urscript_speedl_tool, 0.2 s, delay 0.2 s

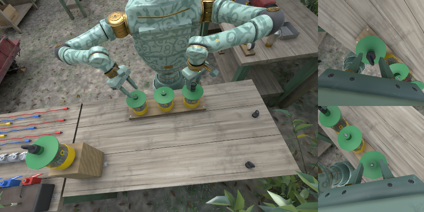R -202 562 424, 43 88 -20, -43 0 -90, 46. L 97 575 448, 0 100 0, -82 0 -57, 48. Base. Camera 1581, -11 86 50, 99 12 0

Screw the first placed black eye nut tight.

speedl(in_tool([0.000, 0.000, 0.000, 0.00, 0.00, 0.00]), a=5) # right
rq_move(149) # right
speedl(in_tool([0.000, -0.002, -0.001, -0.01, 0.01, -2.11]), a=5) # left
rq_move(144) # left
set_base([0.000, 0.000, 0.00])
